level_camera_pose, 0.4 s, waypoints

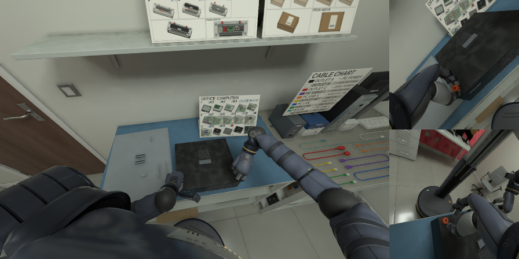R 228 635 249, 0 100 0, -51 0 -86, 28, tips 15 25 124, 24 69 126, 6 68 125, -10 40 66, -21 39 60. L -73 670 206, 0 100 0, -8 0 -100, 11, tips 15 -34 124, 24 -59 126, 6 -61 125, -10 -43 56, -22 -42 51. Base. Camera 788, 0 76 65, 100 0 0
R557659312500600500449500414028t500500500i500500500m500500500r500500500l500500500 L482668301500600500492500400011t500500500i500500500m500500500r500500500l500500500 B500500500

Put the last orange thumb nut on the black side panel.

Ri500501499 L482670301501600500491500400000t501493498i499506498m500503499l501501501
